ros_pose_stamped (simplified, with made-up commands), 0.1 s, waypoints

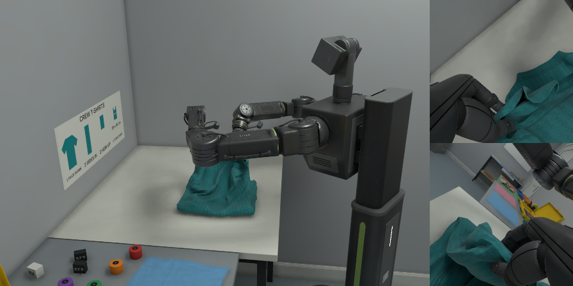R 418 121 148, -12 23 -97, -44 86 26, 1, tips 14 37 102, 19 51 105, 4 50 106, -11 47 103, -24 47 92. L 545 204 148, -14 14 -98, -70 69 20, 0, tips 15 -34 104, 19 -46 107, 2 -40 105, -11 -39 102, -23 -40 91. Base. Camera -593 1302 775, 65 -68 -34, -73 -69 -3
right_pose: {position: {x: 0.4181, y: 0.1210, z: 0.1483}, orientation: {x: 0.230, y: -0.964, z: -0.127, w: 0.030}}
right_gripper: {position: 0.0010}
right_thumb: {thumb_x: 0.0144, thumb_y: 0.0368, thumb_z: 0.1022}
right_index: {index_x: 0.0193, index_y: 0.0510, index_z: 0.1049}
right_middle: {middle_x: 0.0043, middle_y: 0.0497, middle_z: 0.1057}
right_ring: {ring_x: -0.0111, ring_y: 0.0465, ring_z: 0.1029}
right_little: {little_x: -0.0236, little_y: 0.0468, little_z: 0.0915}
left_pose: {position: {x: 0.5448, y: 0.2040, z: 0.1483}, orientation: {x: 0.384, y: -0.918, z: -0.093, w: 0.039}}
left_gripper: {position: 0.0000}
left_thumb: {thumb_x: 0.0150, thumb_y: -0.0339, thumb_z: 0.1039}
left_index: {index_x: 0.0187, index_y: -0.0461, index_z: 0.1066}
left_middle: {middle_x: 0.0018, middle_y: -0.0399, middle_z: 0.1049}
left_ring: {ring_x: -0.0107, ring_y: -0.0386, ring_z: 0.1022}
left_little: {little_x: -0.0227, little_y: -0.0402, little_z: 0.0912}
base: {forward: 0.0000, left: 0.0000, turn_left: 0.000}

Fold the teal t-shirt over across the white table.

right_pose: {position: {x: 0.4345, y: 0.0916, z: 0.1156}, orientation: {x: 0.227, y: -0.962, z: -0.150, w: 0.035}}
right_gripper: {position: 0.0000}
right_thumb: {thumb_x: 0.0167, thumb_y: 0.0612, thumb_z: 0.0881}
right_index: {index_x: 0.0172, index_y: 0.0352, index_z: 0.0982}
right_middle: {middle_x: 0.0043, middle_y: 0.0385, middle_z: 0.1004}
right_ring: {ring_x: -0.0107, ring_y: 0.0453, ring_z: 0.1021}
right_little: {little_x: -0.0232, little_y: 0.0470, little_z: 0.0914}
left_pose: {position: {x: 0.5608, y: 0.1746, z: 0.1154}, orientation: {x: 0.378, y: -0.917, z: -0.117, w: 0.047}}
left_gripper: {position: 0.0003}
left_thumb: {thumb_x: 0.0177, thumb_y: -0.0646, thumb_z: 0.0866}
left_index: {index_x: 0.0160, index_y: -0.0227, index_z: 0.0953}
left_middle: {middle_x: 0.0045, middle_y: -0.0317, middle_z: 0.1000}
left_ring: {ring_x: -0.0107, ring_y: -0.0388, ring_z: 0.1022}
left_little: {little_x: -0.0235, little_y: -0.0411, little_z: 0.0922}
base: {forward: 0.0000, left: 0.0000, turn_left: -0.001}
